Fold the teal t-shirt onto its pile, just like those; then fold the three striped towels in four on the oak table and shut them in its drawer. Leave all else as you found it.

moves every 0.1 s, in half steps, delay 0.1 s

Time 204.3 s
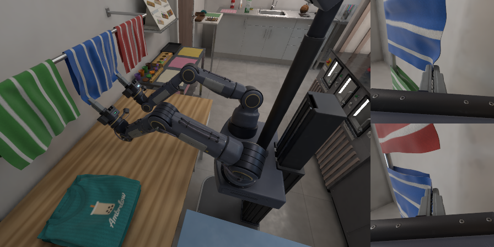C543 R409611465435427519430568521002e508605456 L393612410435427519430568521002e482604369

R542480486499500494500 L538478485499500494500
R544478488497500495500 L542474484497500495500
R548474487496500493500 L545472483497500495500
R550472486498500492500 L549468483498500492500
R552468484498500490500 L549466483498500490500
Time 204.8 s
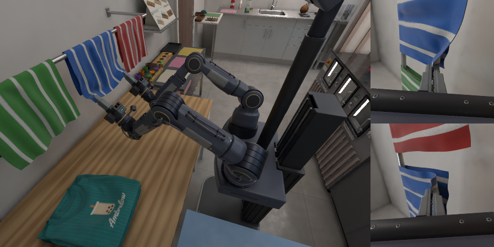C543 R420606462430431521434573520002e514591457 L404606406431431521434573519002e487589365

R552466484496500491500 L551462482498500490500
R552464484496500491500 L551462482495500489500
R552462484495500489500 L551460482495500489500
R554460484497500486500e558442509 L552458484495500489500
R552458484495500487500 L550458484497500488500
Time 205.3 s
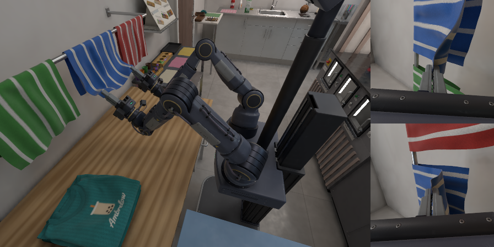C543 R433598458424439523441579517002e525575458 L416597402424439523441579517002e497573358

R550458486495500489500 L550458484497500486500
R548458485495500489500 L546458485495500487500e556448465
R546458485497500488500 L546458485495500489500e557452464
R542458486497500488500 L542460488495498489500
R538460487498500490500 L540462489497500488500
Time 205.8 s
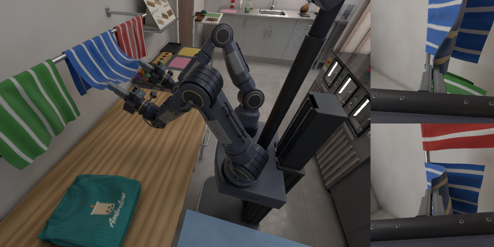C543 R445587455418448524450586515002e542562460 L428587399418448525450586514002e511559349

R539460489496500491500 L539460489498500490500
R533464490496500491500 L535464490498500492500
R529466491496500491500 L529468491498500492500
R525472492498500492500 L525472494496500493500
R521476493499500494500 L521476495497500495500
